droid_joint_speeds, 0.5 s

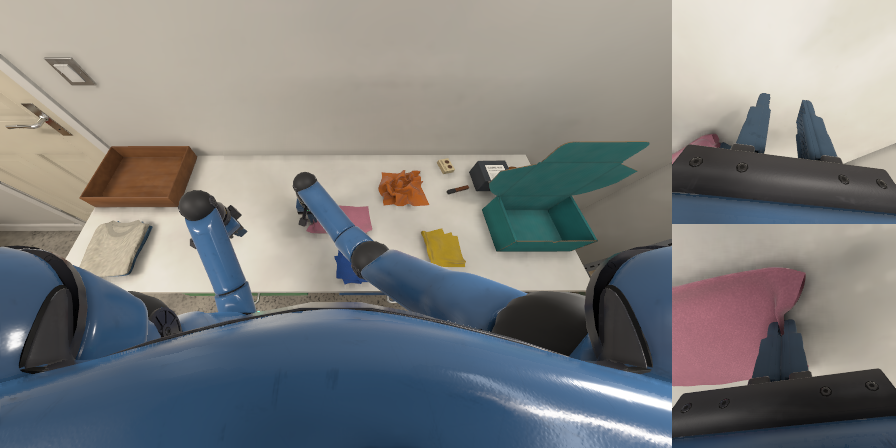R joints -35 32 58 -1 -91 35, 523 90 13, 0 -3 -100, -1 100 -3, 4. L joints 21 -1 126 5 -114 -63, 419 325 133, 21 0 -98, 69 71 15, 31. Torso joints 716. Base. Head 0 63. Camera 93 0 802, 46 0 -89, 0 -100 0

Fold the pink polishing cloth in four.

[0.02, -0.05, 0.14, 0.03, -0.06, -0.02, 0.97, 0.00, 0.00, 0.00, 0.00, 0.00, 0.00, 0.67, 0.000, 0.000, 0.000, 0.000, 0.00, 0.00]
